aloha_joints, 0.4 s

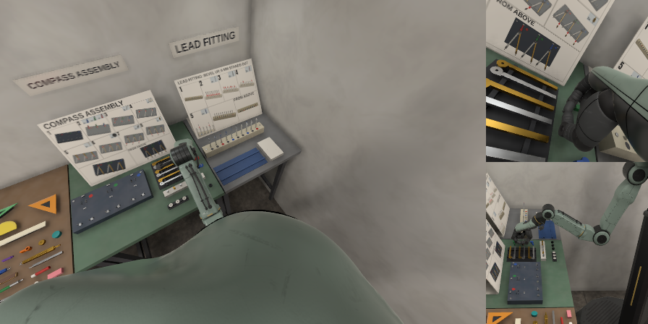R joints -45 14 106 -7 -77 11, 510 416 817, 8 8 -99, 83 54 11, 0, tips 22 47 128, 25 63 131, 8 53 78, -13 50 70. Torso joints 563. Base. Head 14 56. Camera 99 18 1531, 54 14 -83, 25 -97 0
[-0.778, 0.241, 1.857, -0.124, -1.348, 0.187, 0.00, 0.022, 0.047, 0.128, 0.025, 0.063, 0.131, 0.008, 0.053, 0.078, -0.013, 0.050, 0.070, 0.563, 0.000, 0.000, 0.000, 0.250, 0.980]

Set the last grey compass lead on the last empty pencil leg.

[-0.776, 0.245, 1.863, -0.122, -1.360, 0.184, 0.00, 0.023, 0.050, 0.127, 0.025, 0.060, 0.129, 0.008, 0.053, 0.078, -0.013, 0.050, 0.070, 0.563, 0.000, 0.000, 0.000, 0.250, 0.980]
